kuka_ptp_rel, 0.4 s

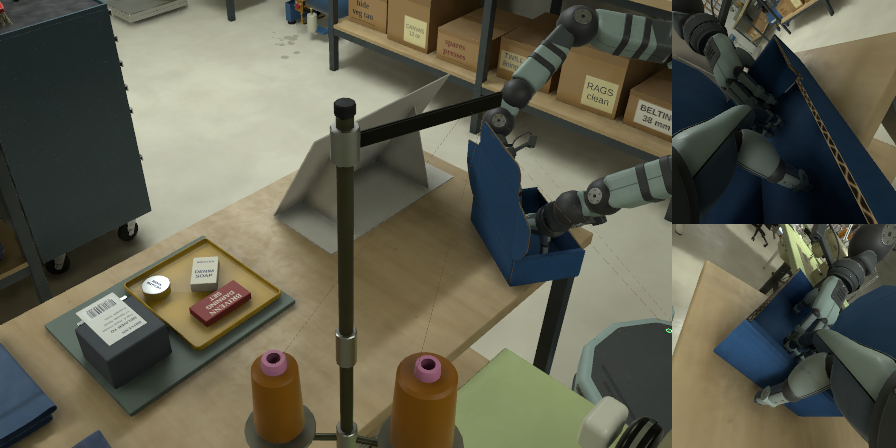R joints 104 26 49 77 18 -38 -105, 544 -86 846, -1 4 -100, 5 100 4, 61, tips 13 3 106, 17 75 106, 4 77 105, -10 76 102. L joints 109 16 37 86 3 -18 -80, 538 31 833, 2 -1 -100, -29 96 -1, 79, tips 10 7 104, 17 -83 105, 3 -87 104, -11 -84 102. Torso joints 692. Base. Camera 1115 1117 1808, -12 -78 -61, -99 16 -1

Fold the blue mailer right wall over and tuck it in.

R: PTP_REL {A1 0.00, A2 -0.21, A3 -0.32, A4 -0.36, A5 0.06, A6 -0.31, A7 -0.26}
R: GRIP(54.7)
R: SET_thumb({thumb_x 0.1, thumb_y 3.2, thumb_z 0.0})
R: SET_index({index_x 0.0, index_y -1.6, index_z -0.1})
R: SET_middle({middle_x 0.0, middle_y -1.4, middle_z -0.1})
R: SET_ring({ring_x 0.0, ring_y -1.6, ring_z -0.1})
L: PTP_REL {A1 0.22, A2 0.10, A3 -0.01, A4 0.30, A5 0.03, A6 0.08, A7 0.03}
L: GRIP(64.7)
